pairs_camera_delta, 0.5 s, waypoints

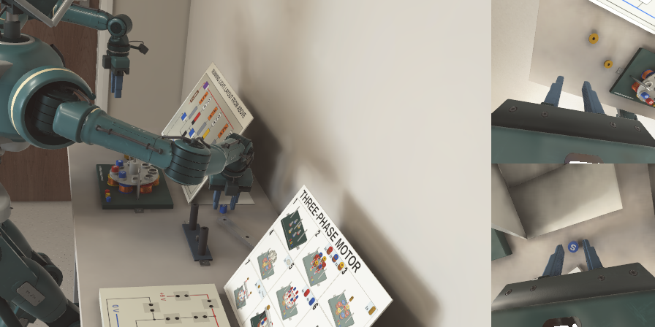R -58 112 1878, -19 73 66, 97 5 22, 36. L -403 -225 2146, -13 90 41, 38 43 -82, 37. Base. Camera 896, 13 -90 -41

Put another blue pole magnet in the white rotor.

R: position x=+0 y=+2 z=+0 rotation rx=+0.1 ry=+0.4 rz=+0.2 grip=-36 | L: position x=+0 y=+0 z=+1 | base forward=+0 left=+0 turn_left=+0.0
